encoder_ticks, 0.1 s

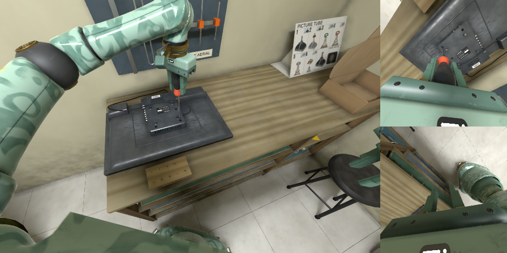R joints 96 81 -69 136 -124 126 101, 355 -328 968, -1 1 -100, -100 0 1, 30. L joints 100 26 -76 83 134 -131 -98, 565 136 958, -2 3 -100, 39 92 2, 35. Torso joints 238. Base. Head 11 53. Camera 183 15 1263, 59 12 -80, 20 -98 0
3135,2971,1267,3595,639,3476,3202,30,3181,2340,1179,2997,3568,558,931,35,238,0,0,2048,2178,2649

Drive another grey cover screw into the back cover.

3134,2971,1267,3595,639,3476,3202,30,3233,2350,1101,2992,3578,644,1226,0,238,0,0,2048,2178,2648
